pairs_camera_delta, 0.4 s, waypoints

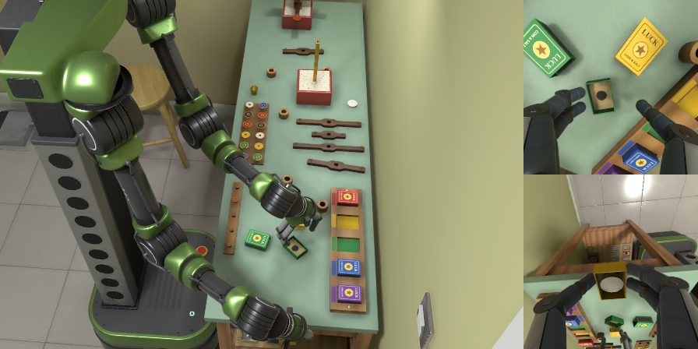R 66 411 1502, 2 42 91, -100 -5 4, 38, tips 0 -28 145, 12 28 146, -12 28 146. L 108 172 1719, 0 59 81, 89 -37 27, 71, tips 0 45 145, 12 -43 146, -12 -43 147. Base. Camera 2259, 0 -63 -77

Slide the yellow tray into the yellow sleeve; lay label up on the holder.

R: position x=+0 y=+0 z=+0 rotation rx=-0.1 ry=+0.0 rz=+0.0 grip=-15 thumb thumb_x=+0 thumb_y=+10 thumb_z=-3 index index_x=+0 index_y=-8 index_z=-2 middle middle_x=+0 middle_y=-7 middle_z=-2 | L: position x=-2 y=-48 z=+48 rotation rx=+6.9 ry=+17.9 rz=+26.6 grip=+1 thumb thumb_x=+0 thumb_y=+1 thumb_z=+0 index index_x=+0 index_y=-1 index_z=+0 middle middle_x=+0 middle_y=-1 middle_z=+0 | base forward=+0 left=+0 turn_left=+0.0
